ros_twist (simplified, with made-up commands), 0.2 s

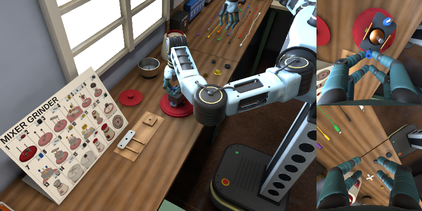R 430 -355 201, 0 0 -100, -83 56 0, 36, tips 19 -26 131, 19 26 131, -19 26 131, -19 -26 131. L 470 220 137, 0 0 -100, -94 -34 0, 8, tips 19 12 130, 19 -13 131, -19 -6 130, -19 5 131. Base. Camera 148 926 815, 35 -62 -70, -87 -49 0

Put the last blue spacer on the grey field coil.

right_twist: {linear: {x: 0.000, y: 0.000, z: 0.000}, angular: {x: 0.00, y: 0.00, z: 0.00}}
right_gripper: {position: 0.036}
right_thumb: {thumb_x: 0.000, thumb_y: 0.000, thumb_z: 0.000}
right_index: {index_x: 0.000, index_y: 0.000, index_z: 0.000}
right_middle: {middle_x: 0.000, middle_y: 0.000, middle_z: 0.000}
right_ring: {ring_x: 0.000, ring_y: 0.000, ring_z: 0.000}
left_twist: {linear: {x: 0.000, y: -0.004, z: -0.022}, angular: {x: 0.00, y: 0.00, z: 0.00}}
left_gripper: {position: 0.000}
left_thumb: {thumb_x: 0.000, thumb_y: 0.000, thumb_z: 0.000}
left_index: {index_x: 0.000, index_y: 0.000, index_z: 0.000}
left_middle: {middle_x: 0.000, middle_y: 0.000, middle_z: 0.000}
left_ring: {ring_x: 0.000, ring_y: 0.000, ring_z: 0.000}
cmd_vel: {linear: {x: 0.000, y: 0.000}, angular: {z: 0.00}}
